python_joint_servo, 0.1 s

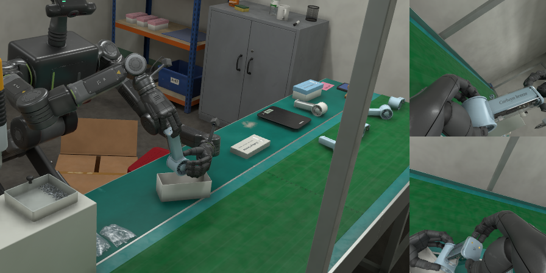R joints 103 20 -69 85 56 -88 80, 634 -26 279, 9 30 -95, 97 -26 1, 35, tips 14 19 124, 24 70 125, 7 69 125, -10 43 56, -22 42 51. L joints 55 12 -19 55 114 -61 11, 650 36 161, -28 -95 15, -96 29 3, 49, tips 8 -15 124, 19 -79 125, 6 -80 125, -11 -81 122, -27 -74 109. Torso joints 173. Camera 1546 -1152 965, -51 74 -43, 79 61 10
right.servo_j([1.797, 0.346, -1.197, 1.480, 0.984, -1.539, 1.397])
right.gripper.move(0.035)
right.move_thumb(0.014, 0.019, 0.124)
right.move_index(0.024, 0.070, 0.125)
right.move_middle(0.007, 0.069, 0.125)
right.move_ring(-0.010, 0.043, 0.056)
right.move_little(-0.022, 0.042, 0.051)
left.servo_j([0.959, 0.206, -0.323, 0.965, 1.993, -1.065, 0.189])
left.gripper.move(0.049)
left.move_thumb(0.008, -0.015, 0.124)
left.move_index(0.019, -0.079, 0.125)
left.move_middle(0.006, -0.080, 0.125)
left.move_ring(-0.011, -0.081, 0.122)
left.move_little(-0.027, -0.074, 0.109)
torso.move(0.173)

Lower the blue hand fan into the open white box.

right.servo_j([1.791, 0.344, -1.200, 1.480, 0.979, -1.535, 1.401])
right.gripper.move(0.021)
right.move_thumb(0.015, 0.032, 0.122)
right.move_index(0.023, 0.063, 0.124)
right.move_middle(0.006, 0.064, 0.124)
right.move_ring(-0.010, 0.043, 0.055)
right.move_little(-0.021, 0.041, 0.051)
left.servo_j([0.959, 0.206, -0.323, 0.966, 1.994, -1.065, 0.189])
left.gripper.move(0.034)
left.move_thumb(0.017, -0.067, 0.103)
left.move_index(0.019, -0.049, 0.117)
left.move_middle(0.006, -0.062, 0.120)
left.move_ring(-0.011, -0.074, 0.121)
